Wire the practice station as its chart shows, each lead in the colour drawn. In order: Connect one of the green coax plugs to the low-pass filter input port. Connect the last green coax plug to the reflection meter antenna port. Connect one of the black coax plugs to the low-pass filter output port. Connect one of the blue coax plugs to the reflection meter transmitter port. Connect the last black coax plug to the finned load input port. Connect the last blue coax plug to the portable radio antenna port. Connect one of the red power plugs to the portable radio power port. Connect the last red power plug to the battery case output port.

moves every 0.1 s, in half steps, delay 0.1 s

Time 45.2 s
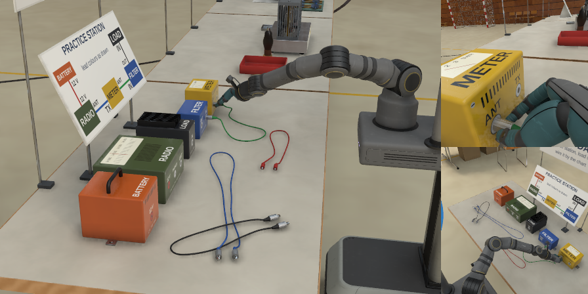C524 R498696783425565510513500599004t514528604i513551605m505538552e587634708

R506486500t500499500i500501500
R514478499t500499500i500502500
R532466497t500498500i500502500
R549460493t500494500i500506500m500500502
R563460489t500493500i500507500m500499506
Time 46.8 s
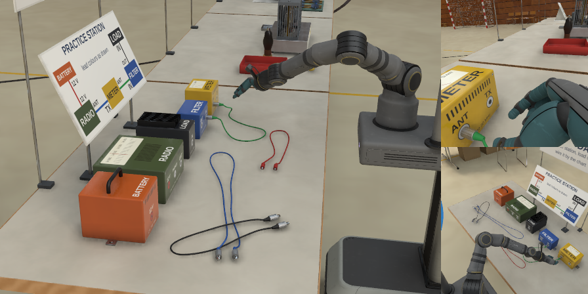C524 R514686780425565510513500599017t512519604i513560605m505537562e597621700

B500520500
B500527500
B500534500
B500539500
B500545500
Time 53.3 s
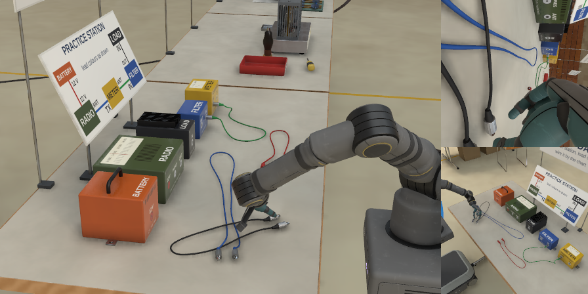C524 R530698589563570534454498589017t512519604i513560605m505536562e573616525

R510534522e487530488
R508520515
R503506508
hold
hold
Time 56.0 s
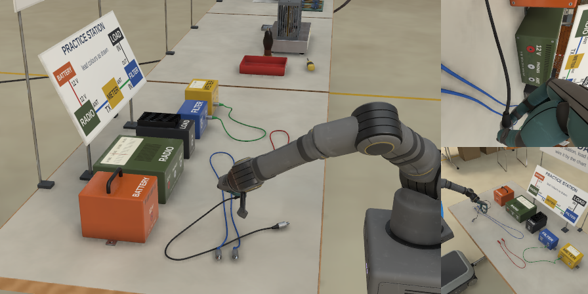C524 R511689596541568560417500556002t513529604i513550605m506537555e575615525

R493498502499496501500m500501498
R499500501
hold
hold
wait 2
B500496500
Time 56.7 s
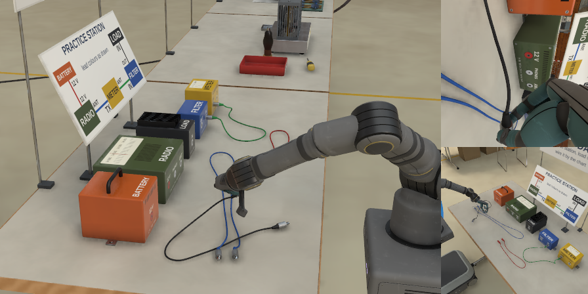C524 R510689597539569561415500553003t513528604i513550605m506538553e575614525

B500489500
R500500503500500500500 B500481500
B500473500
B500465500
B500457500
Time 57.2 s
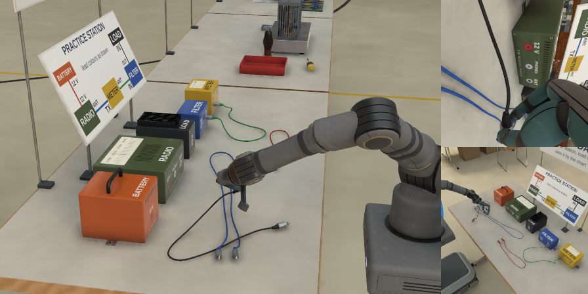C524 R511689605539569561416500553003t513528604i513550605m506538553e576614532

B500451500
B500445500
B501440500
B501435500
B500432500
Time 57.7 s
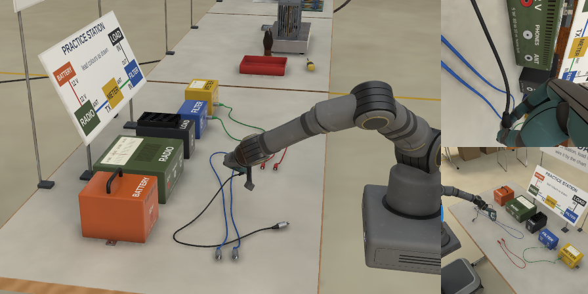C524 R516689632539569561416500553003t513528604i513550605m506538553e580614557

B500429500
B500426500
B501424500
B500424500
B500426501
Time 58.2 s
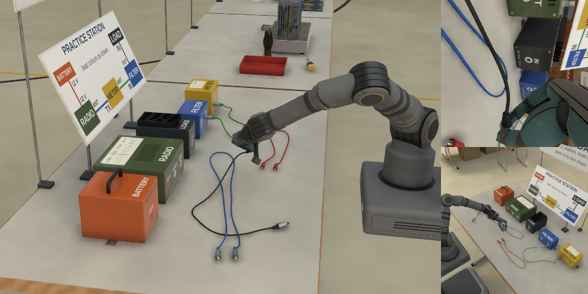C524 R522689669539569561416500554003t513528604i513550605m506538553e587614594

B500427501
B501430500
B501433500
B500437500
B500441500
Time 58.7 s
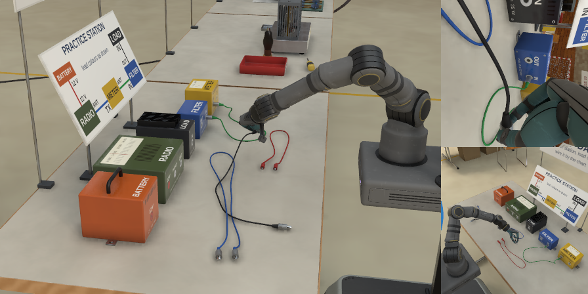C524 R528689705539569561415500553003t513528604i513550605m506538553e593614630

B500447500
B500454500
B500461500
R500498500 B500468500
B500476500
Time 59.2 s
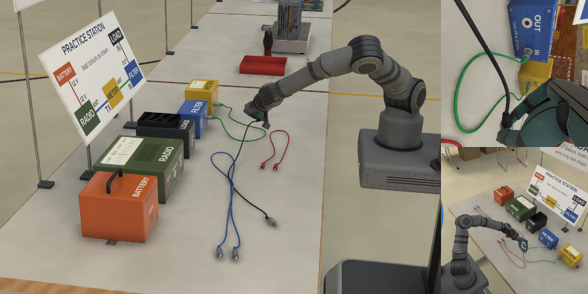C524 R533689729539569561415500553003t513528604i513550605m506538553e598614656

B500484500
B500492500
hold
hold
hold
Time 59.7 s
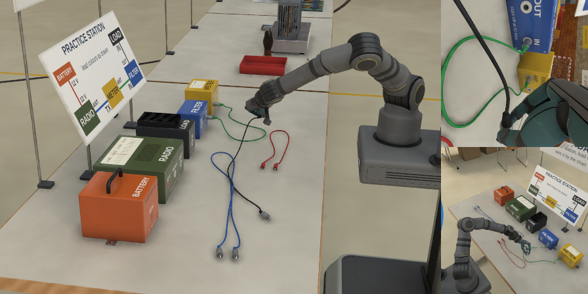C524 R534689735539569561415500553003t513528604i513550605m506538553e599614664

hold
R486502498
R473504495500498500500
R468506493500484500500
R473504495500470500500
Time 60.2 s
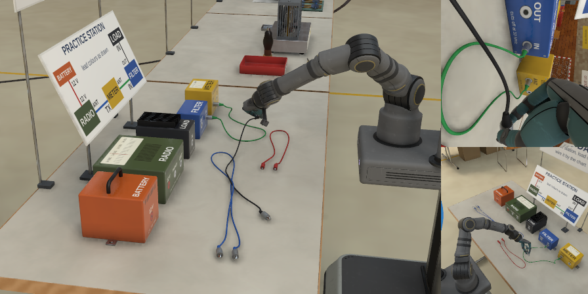C524 R531689734538569562415500553003t513528604i513550605m506538553e598615664

R478504494500460500500
R478502494499456501500
R478504494497454500500
R478504494497454500500
R478504494500454500500
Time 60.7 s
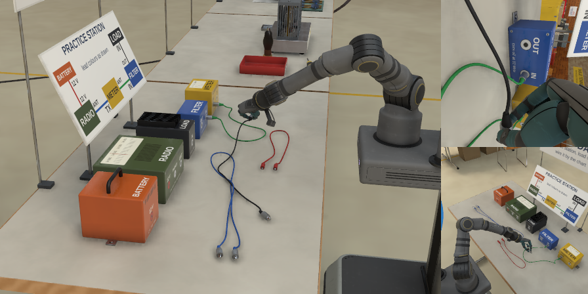C524 R525690733517569570403500524003t513528604i513550605m506538553e600615662

R480504496500454500500
R480504496500454500500
R479504497499454501500
R479504497499454501500
R479504497500454500500e484530491
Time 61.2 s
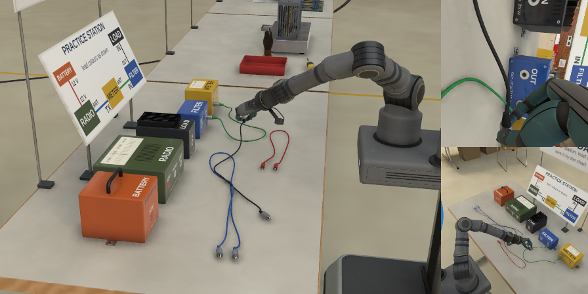C524 R519691732491569572401500488003t513528604i513550605m506538553e600618658

R477504496499454499500e479528500
R477504496499454499500e474524509
R477504499497454500500
R477504499499454501500
R477504499499454501500
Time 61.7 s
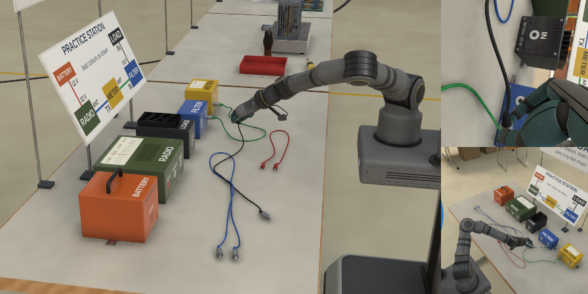C524 R513692730467570564411500453003t513528604i513550605m506538553e595624658

R479506497500454500500
R477506499499454499500
R477506499499454499500
R476506500499454499500
R477504501500454500500
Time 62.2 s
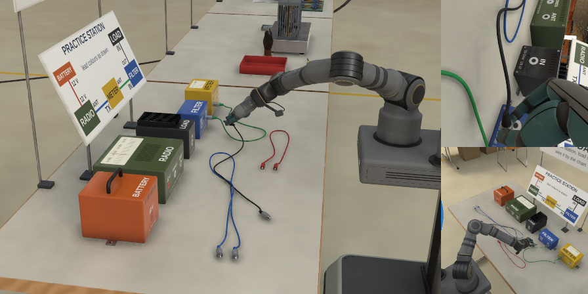C524 R507693729447570548434500425003t513528604i513550605m506538553e588627667

R476506503500454500500
R478506504497454500500
R476506506497454500500
R475506507499456499500
R472506507500458500500
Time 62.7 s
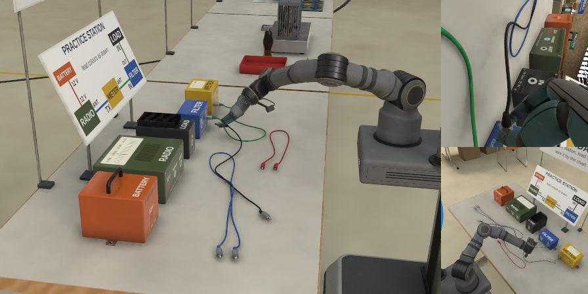C524 R501695729433570525464500407003t513528604i513550605m506538553e580632679

R472506507500464500500
R478504507500476500500
R482504505
R489502504
R493500502499500501500
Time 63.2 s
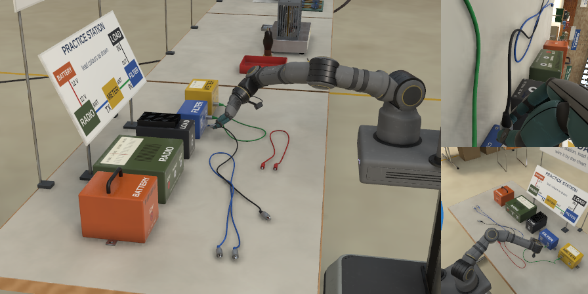C524 R496696730430570512484500401003t513528604i513550605m506538553e576638691

hold
R500498500
R501500501500500500500
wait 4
R500500500
hold
hold
R494498500
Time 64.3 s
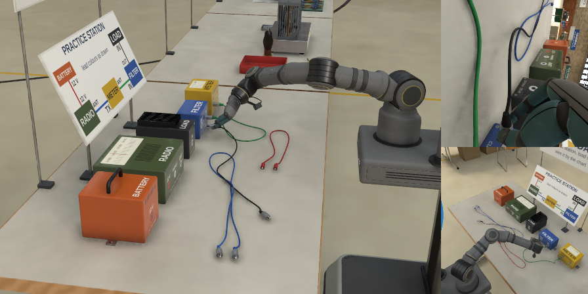C524 R496696730430570511484500401003t513528604i513550605m506538553e576639692

R487498502
R482498503500502503500
R482498503
R485498502
R486498504
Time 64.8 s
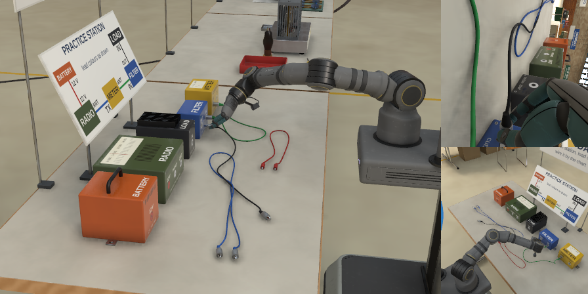C524 R493696730429570512484500401003t513528604i513550605m506538553e576640693

R488498505
R488498505
R488498505
R485498508
R485498508
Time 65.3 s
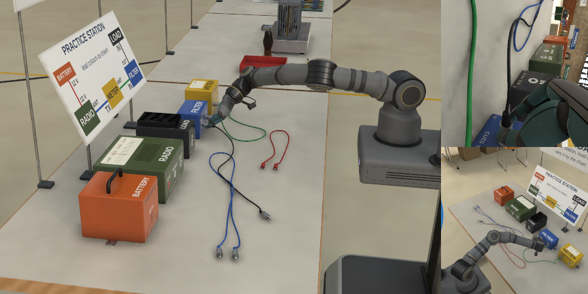C524 R490696731429569512484500401003t513528604i513550605m506538553e575641695

R482498508
R481500510
R479500511e497522513
Re496522507
R488500508
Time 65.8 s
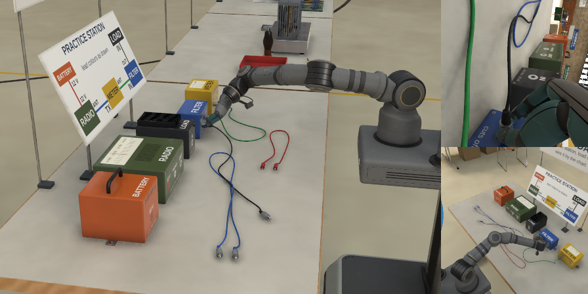C524 R488695731429570511484500401002t515530604i513551605m506538553e575643697

hold
hold
R497502503
R503502500
R507500498
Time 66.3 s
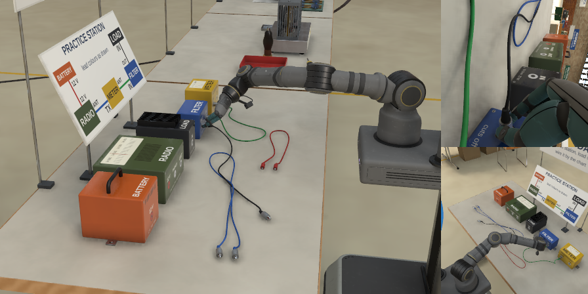C524 R488695731429570512484500401002t516530603i513551605m506538553e575644697

R508500497
hold
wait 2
R504496498t501512496i502487496
R504494498t500501500i500499500
R508486497t500499500i500501500
